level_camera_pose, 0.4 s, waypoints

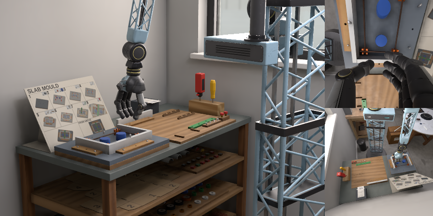R -139 536 2187, -6 100 4, -79 -7 61, 25, tips 0 -25 176, 30 23 178, 0 23 178, -30 23 178. Base. Camera 1543, 0 23 97, 100 1 0
R465634797494600504421493561025t500500500i500500500m500500500r500500500 B500500500

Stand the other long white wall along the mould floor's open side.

R465634834494600504421493561025r500499500
